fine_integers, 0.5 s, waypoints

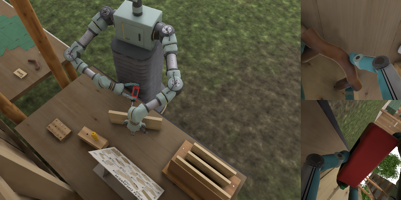R 352 110 825, -24 87 -43, -14 41 90, 82, tips 0 -10 144, 64 43 148, -49 36 151. L 611 244 841, 5 -9 -99, 96 27 2, 85, tips 0 3 143, 60 -40 147, -65 -41 147. Base. Camera 1077 547 2141, -48 -20 -86, -41 91 2
35219,11043,82476,3747,-25283,-16030,8234,0,-968,14388,6444,4253,14751,-4859,3623,15079,61088,24368,84104,18470,24214,-679,8512,0,258,14335,6044,-4034,14675,-6452,-4100,14690,0,0,0

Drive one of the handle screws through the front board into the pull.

35209,11012,82533,3749,-25274,-16048,6755,0,2330,11666,3760,1636,15241,-2799,1016,14992,60111,24096,84094,18569,24339,-887,7062,0,-2481,12103,2997,-1753,14886,-3508,-1767,15083,2,-1,-3
